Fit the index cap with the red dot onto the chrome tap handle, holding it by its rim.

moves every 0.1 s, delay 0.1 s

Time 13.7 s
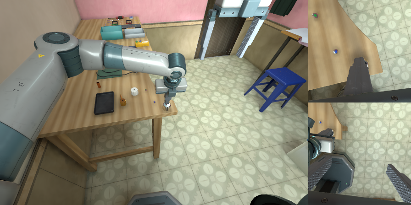C548 R559558357500600500600500509128e627505308 L517627366498597526600500509000e436544336

L499486499
L499474498500500500540
L499458496500500500540
L500448494500500500540
L500446492500500500529
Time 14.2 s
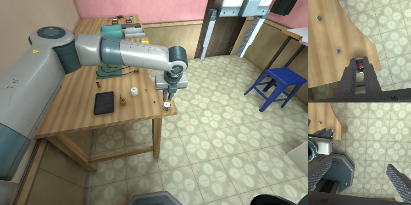C548 R559558356500600500600500509128e627504308 L517619365497597526600500509030e436540335

L500452491e501471496
L500468492e502480497
Le501489498
hold
hold
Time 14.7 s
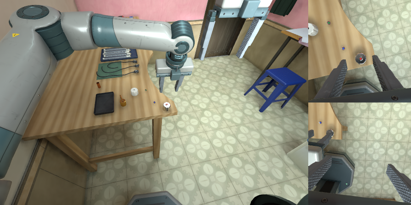C548 R559558356500600500600500509128e627505308 L517602362497597526600500509059e435529334

hold
hold
hold
L499499499
hold
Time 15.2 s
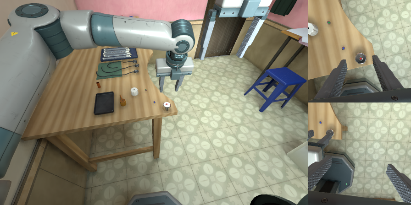C548 R559558356500600500600500509128e627504308 L517602362497597525600500509059e435529333

hold
hold
hold
hold
hold
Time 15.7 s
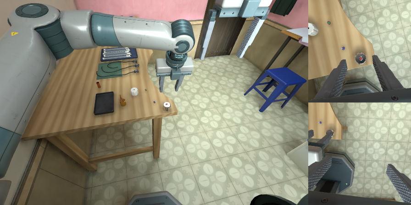C548 R559558356500600500600500509128e627504308 L517602362497597525600500509059e435529333

done
